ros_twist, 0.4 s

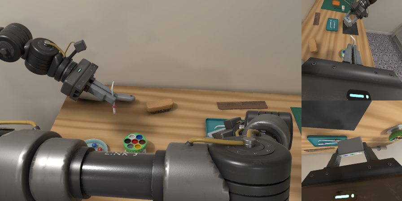R 408 -667 87, 62 35 -71, -49 87 1, 60. L 420 -372 200, -15 -87 -47, -98 18 0, 4. Camera -222 -537 719, 77 7 -63, 9 -100 0

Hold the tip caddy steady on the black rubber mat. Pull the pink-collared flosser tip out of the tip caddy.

right_twist: {linear: {x: 0.004, y: -0.222, z: -0.045}, angular: {x: -0.01, y: 0.00, z: -0.65}}
right_gripper: {position: 0.050}
left_twist: {linear: {x: 0.000, y: 0.000, z: 0.000}, angular: {x: 0.00, y: 0.00, z: 0.00}}
left_gripper: {position: 0.000}
